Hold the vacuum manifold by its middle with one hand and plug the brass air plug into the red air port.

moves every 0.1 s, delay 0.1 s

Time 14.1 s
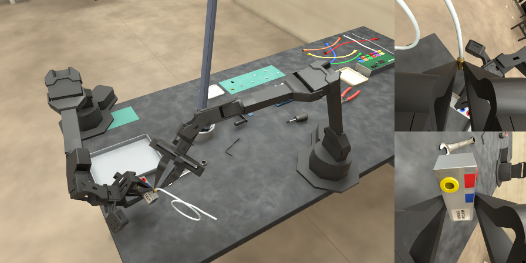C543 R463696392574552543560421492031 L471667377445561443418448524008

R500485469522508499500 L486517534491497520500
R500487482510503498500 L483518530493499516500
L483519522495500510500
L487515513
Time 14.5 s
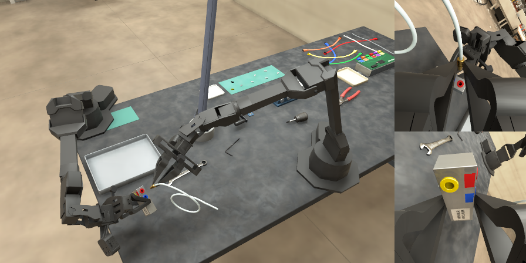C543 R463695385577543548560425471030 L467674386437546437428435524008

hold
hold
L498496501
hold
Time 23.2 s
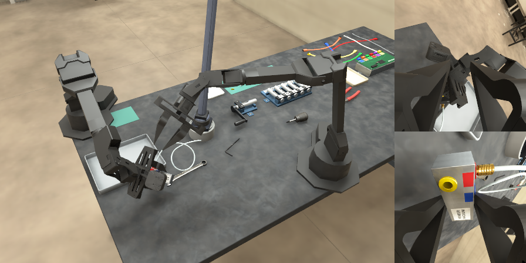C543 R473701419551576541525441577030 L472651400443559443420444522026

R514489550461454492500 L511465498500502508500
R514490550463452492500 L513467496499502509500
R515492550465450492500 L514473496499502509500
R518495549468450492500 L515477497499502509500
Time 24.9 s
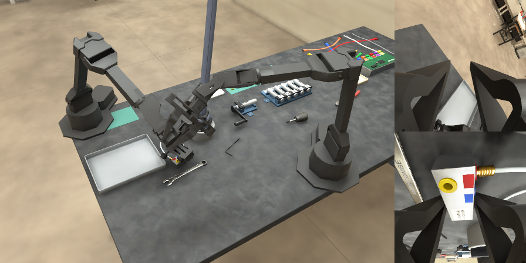C543 R486716448528592527432499573036 L477648398436554446426437525026

R503487500499500498500
R503480498498500497500
R503473496497500496500
R503465494
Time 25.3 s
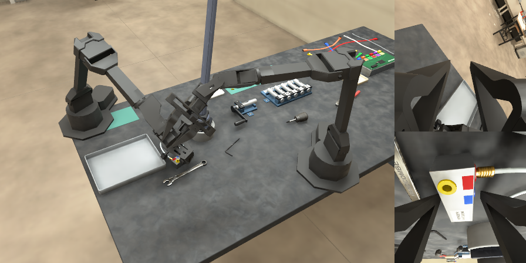C543 R486716449528592528432498573052 L477648398436554446426437525026

R503457493
R503450492
R501443492
R499438491
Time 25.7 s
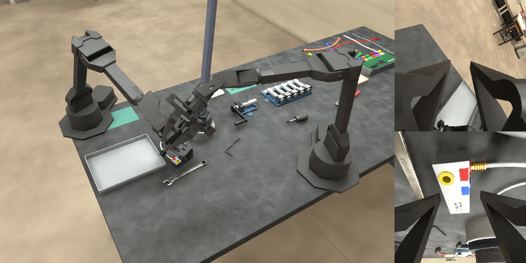C543 R485710448527592528432498573052 L477648398436554446426437525026

R497436491
R496437490
R496443491
R497449491
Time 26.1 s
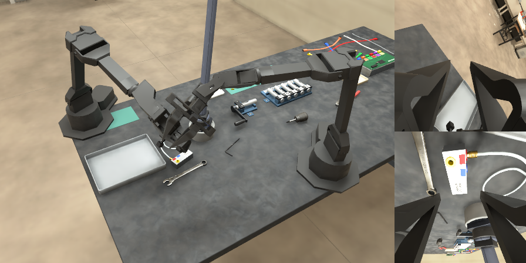C543 R483697447528592528432498573052 L477648398436554446426437525026

R499459493
hold
hold
R502477497
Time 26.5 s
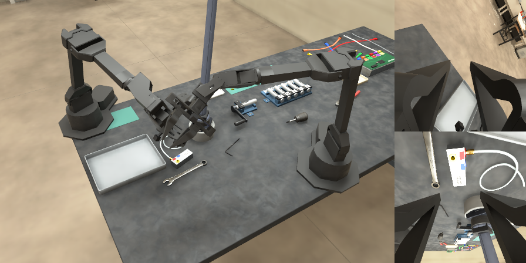C543 R482691445528592528432499573052 L477648398436554446426437525026

hold
hold
hold
hold
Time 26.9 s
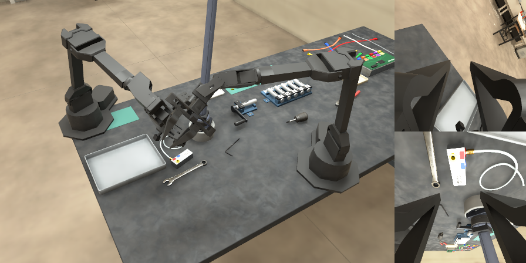C543 R482691445528592528432499573052 L477648398436554446426437525026

hold
hold
hold
hold
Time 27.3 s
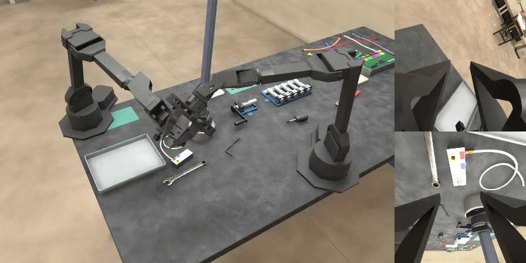C543 R482691445528592528432499573052 L478648398436554446426437525026

done
